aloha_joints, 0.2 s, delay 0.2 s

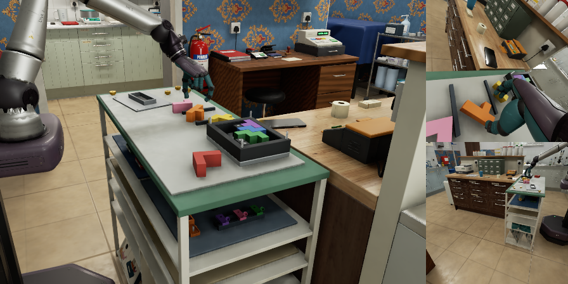R joints -50 32 -40 94 -17 41 69, 588 98 953, 1 0 -100, 76 -65 1, 60, tips 15 9 124, 24 85 126, 6 85 125, -10 40 66, -21 39 59. Torso joints 609. Base. Camera 236 -1030 1294, 32 86 -40, 94 -34 2
[-0.873, 0.558, -0.707, 1.639, -0.296, 0.713, 1.213, 0.63, 0.015, 0.009, 0.124, 0.024, 0.085, 0.126, 0.006, 0.085, 0.125, -0.010, 0.040, 0.066, -0.021, 0.039, 0.059, 0.609, 0.000, 0.000, 0.000]

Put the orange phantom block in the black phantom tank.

[-0.884, 0.603, -0.707, 1.653, -0.291, 0.685, 1.256, 0.63, 0.015, 0.009, 0.124, 0.024, 0.085, 0.126, 0.006, 0.085, 0.125, -0.010, 0.040, 0.066, -0.021, 0.039, 0.059, 0.609, 0.000, 0.000, 0.000]
